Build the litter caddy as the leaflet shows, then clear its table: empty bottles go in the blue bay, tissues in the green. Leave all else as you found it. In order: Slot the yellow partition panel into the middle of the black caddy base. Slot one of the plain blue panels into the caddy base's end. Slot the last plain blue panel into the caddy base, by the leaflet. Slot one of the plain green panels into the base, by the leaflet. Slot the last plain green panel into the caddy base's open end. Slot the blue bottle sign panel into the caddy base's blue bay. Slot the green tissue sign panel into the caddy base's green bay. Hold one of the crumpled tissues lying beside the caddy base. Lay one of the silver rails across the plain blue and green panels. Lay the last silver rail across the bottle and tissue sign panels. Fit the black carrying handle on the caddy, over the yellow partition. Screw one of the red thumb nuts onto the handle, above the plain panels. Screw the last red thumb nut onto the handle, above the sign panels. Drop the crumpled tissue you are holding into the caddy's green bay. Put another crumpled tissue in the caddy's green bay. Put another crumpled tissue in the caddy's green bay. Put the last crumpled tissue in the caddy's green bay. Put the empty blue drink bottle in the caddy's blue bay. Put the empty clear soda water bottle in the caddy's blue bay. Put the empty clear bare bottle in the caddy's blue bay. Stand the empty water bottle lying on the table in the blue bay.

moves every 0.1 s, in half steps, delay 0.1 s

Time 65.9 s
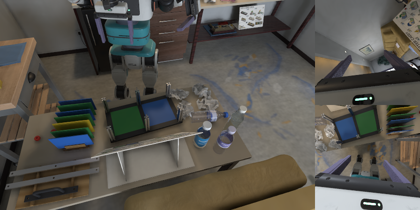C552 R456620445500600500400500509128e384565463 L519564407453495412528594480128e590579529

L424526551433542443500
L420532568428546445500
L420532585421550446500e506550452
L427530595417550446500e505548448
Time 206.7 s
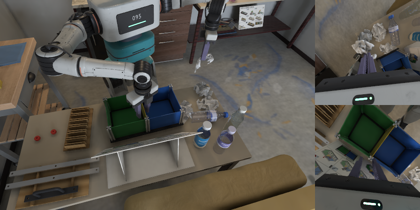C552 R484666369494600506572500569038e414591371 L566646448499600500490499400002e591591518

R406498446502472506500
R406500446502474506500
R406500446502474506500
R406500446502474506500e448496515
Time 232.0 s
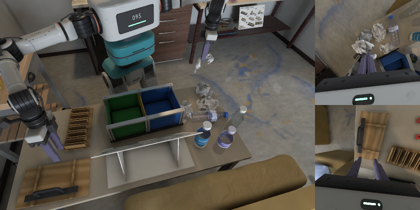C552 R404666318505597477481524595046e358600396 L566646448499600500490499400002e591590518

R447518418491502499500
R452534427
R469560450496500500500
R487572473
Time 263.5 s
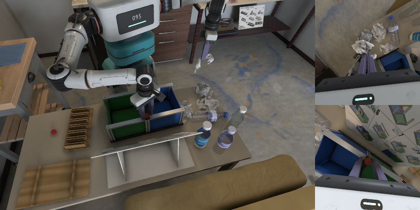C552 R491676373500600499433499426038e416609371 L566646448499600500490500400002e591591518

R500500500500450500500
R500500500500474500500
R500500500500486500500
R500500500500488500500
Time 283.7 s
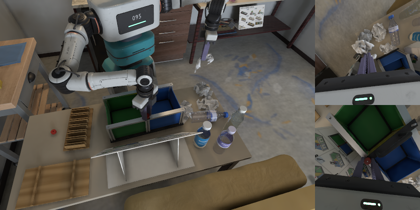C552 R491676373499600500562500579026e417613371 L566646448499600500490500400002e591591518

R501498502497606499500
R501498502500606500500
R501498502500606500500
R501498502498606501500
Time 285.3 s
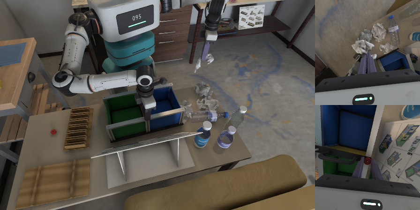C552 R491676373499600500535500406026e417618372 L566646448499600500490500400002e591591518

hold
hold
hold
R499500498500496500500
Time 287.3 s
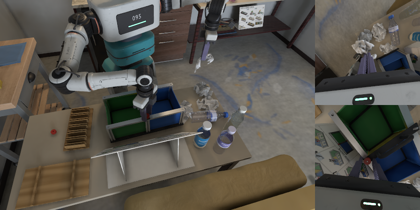C552 R491676373500600499538501592038e417614371 L566646448499600500490500400002e591591518

R500498500503394501500
R500500500503394501500
R500502500500394500500
R500500500500392500500
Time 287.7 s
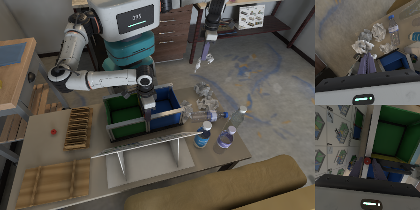C552 R491676373499600500469500595038e417611371 L566646448499600500490500400002e591591518

R500500500500394500500
R500500500503394501500
R500500500503394501500
R500500500500394500500
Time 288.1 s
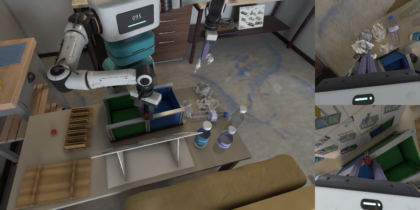C552 R491676373500600499410500543038e416611371 L566646448499600500490500400002e591591518

R500500500500394500500
R500500500501396502500
R500500500501406502500
R500500500500418500500
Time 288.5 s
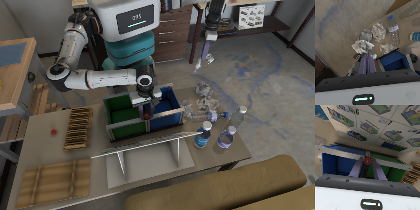C552 R491676373499600500410499456038e417610371 L566646448499600500490500400002e591591518

R500500500500438500500
R500500500500458500500
R500500500500478500500
hold
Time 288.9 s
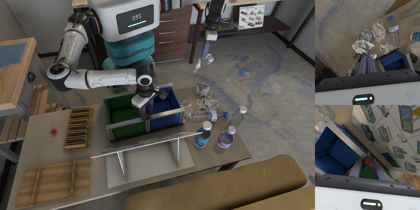C552 R491676373500600500442499419038e416609371 L566646448499600500490500400002e591591518

hold
R500498500500500500462
hold
hold
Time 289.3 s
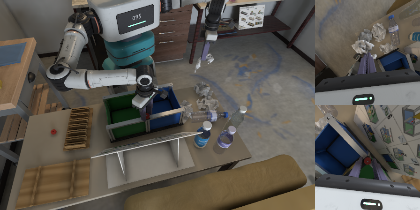C552 R491676373500600499444499417038e416609371 L566646448499600500490500400002e591591518

hold
hold
hold
R500502500500502500500
R500502500500516500500
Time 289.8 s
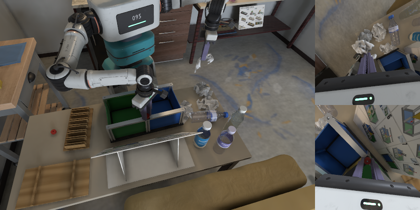C552 R491676373499600499444499417025e416609371 L566646448499600500490500400002e591591518

R500502500500532500500
R502502499500554500500
R502502499500572500500e502494499
R500500500499586498500
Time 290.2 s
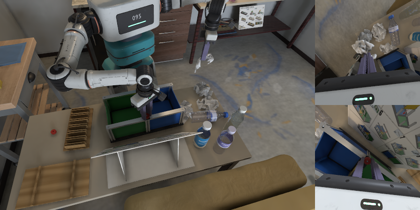C552 R491676373499600500426499433025e417610371 L566646448499600500490500400002e591591518

R500500500499596498500
R500500500499598498500
R500500500499600498500
R500500500497600499500
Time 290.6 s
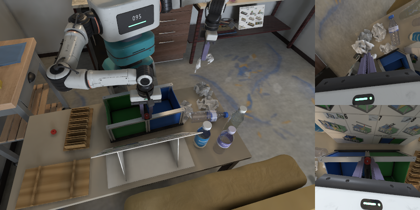C552 R491676373499600500400499496025e416609371 L566646448499600500490500400002e591591518

R500500500497600499500
R500500500497600499500
R500500500499598498500
R500500500497590499500
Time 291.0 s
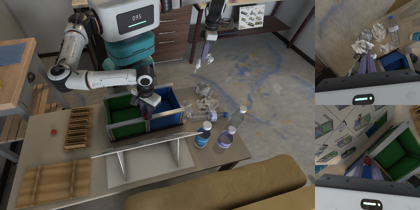C552 R491676373499600500425499566025e417611371 L566646448499600500490500400002e591591518

R500500500497580499500
R500500500497568499500
R500500500498554501500
R500500500498536501500
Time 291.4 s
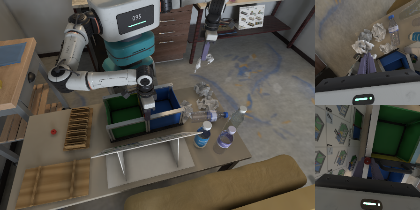C552 R491676373499600500477500597025e417612371 L566646448499600500490500400002e591591518

R498500501498524501500
R498500501498518501500
R498500501498518501500
R498500501498518501500
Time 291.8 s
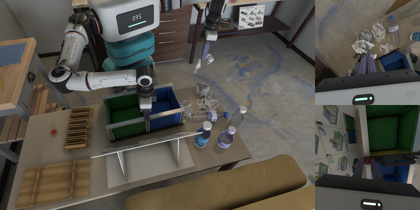C552 R491676373499600500498500600025e417612371 L566646448499600500490500400002e591591518

R500500500498518501500
R500500500498518501500
R498500501498518501500
R498500501498518501500
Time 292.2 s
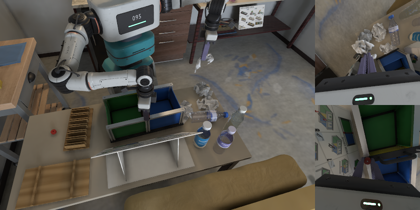C552 R491676373500600500510500599025e417613371 L566646448499600500490500400002e591591518

R498500501498518501500
R498500501498518501500
R498500501498520501500
R499500503498520501500
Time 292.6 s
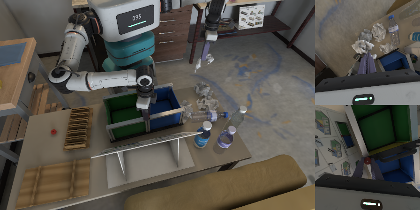C552 R491676373500600500522500598025e416613371 L566646448499600500490500400002e591591518

R499500503498518501500
R499500503498518501500
R499500503500520500500
R500500500500498500500
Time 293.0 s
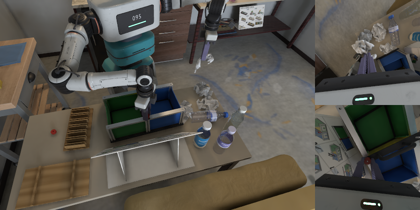C552 R491676373500600500534500594025e416613371 L566646448499600500490500400002e591591518

hold
hold
hold
hold
R500500500500512500500
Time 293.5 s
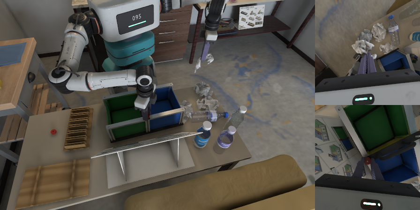C552 R491676373500600500534500594025e416613371 L566646448499600500490500400002e591591518

R500500500500528500500
R500500500500538500500
R500500500500540500500
R500500500500542500500
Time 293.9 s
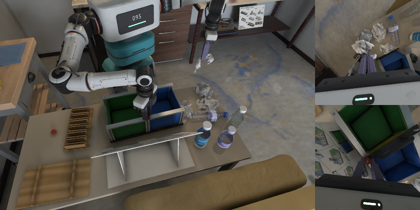C552 R491676373500600500548500588025e416614371 L566646448499600500490500400002e591591518

R500500500500540500500
R500500500500526500500
hold
hold
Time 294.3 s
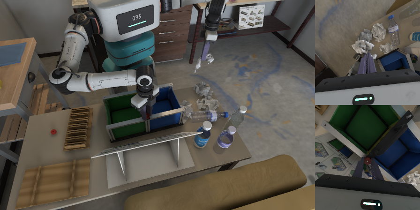C552 R491676373500600500566500575025e416614371 L566646448499600500490500400002e591591518

R501500502500506500515
hold
R501500502500504500500
hold
hold
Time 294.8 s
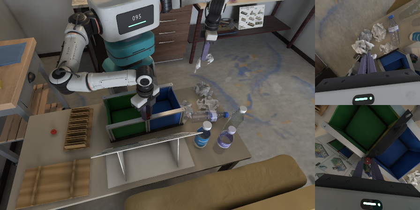C552 R491676373500600500567500574026e417614371 L566646448499600500490500400002e591591518

hold
hold
hold
R499482498
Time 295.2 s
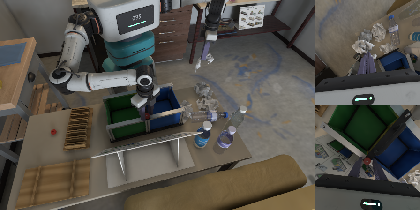C552 R491676373500600500568500573040e417614371 L566646448499600500490500400002e591591518

R499460498
R498436501
R492420501500496500508
R474428500500488500500
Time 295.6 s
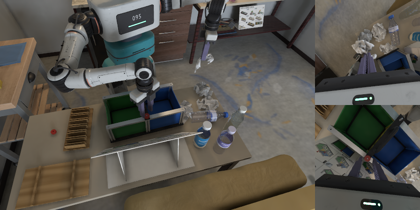C552 R491666373500600500568500573040e417611371 L566646448499600500490500400002e591591518

R455446501500478500500
R437470500500470500500
R425490501501466502500
R421500502501464502500
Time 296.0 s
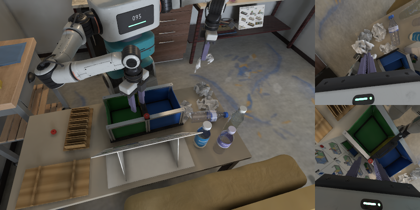C552 R480656373500600499554500584048e409606371 L566646448499600500490499400002e591591518

R421500502501464502500
R421500502501464502500
R420502501503464501500
R420502501502464499500
